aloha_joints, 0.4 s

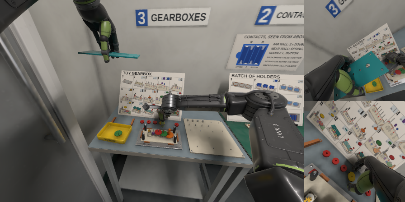R joints 108 57 -113 108 58 -71 81, 536 -308 18, 2 -3 -100, 92 -39 3, 45, tips 15 17 125, 24 77 125, 7 77 126, -10 40 66, -21 39 59. L joints 132 -10 -80 28 98 -91 20, 525 -85 394, -1 0 -100, -90 43 1, 75, tips 15 -3 125, 21 -94 126, 4 -93 125, -12 -93 122, -27 -96 106. Torso joints 259. Base. Camera 104 -41 446, 79 -37 -50, -42 -91 0
[2.295, -0.182, -1.403, 0.496, 1.709, -1.585, 0.344, 0.79, 0.015, -0.003, 0.125, 0.021, -0.094, 0.126, 0.004, -0.093, 0.125, -0.012, -0.093, 0.122, -0.027, -0.096, 0.106, 1.885, 0.998, -1.969, 1.887, 1.004, -1.246, 1.419, 0.47, 0.015, 0.017, 0.125, 0.024, 0.077, 0.125, 0.007, 0.077, 0.126, -0.010, 0.040, 0.066, -0.021, 0.039, 0.059, 0.259, 0.000, 0.000, 0.000]

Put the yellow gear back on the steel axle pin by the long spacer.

[2.296, -0.182, -1.403, 0.496, 1.709, -1.585, 0.344, 0.63, 0.015, -0.016, 0.125, 0.021, -0.085, 0.128, 0.004, -0.093, 0.125, -0.012, -0.091, 0.122, -0.027, -0.098, 0.106, 1.867, 1.000, -1.973, 1.889, 0.985, -1.235, 1.431, 0.47, 0.015, 0.017, 0.125, 0.024, 0.077, 0.125, 0.007, 0.077, 0.126, -0.010, 0.040, 0.066, -0.021, 0.039, 0.059, 0.259, 0.000, 0.000, 0.000]
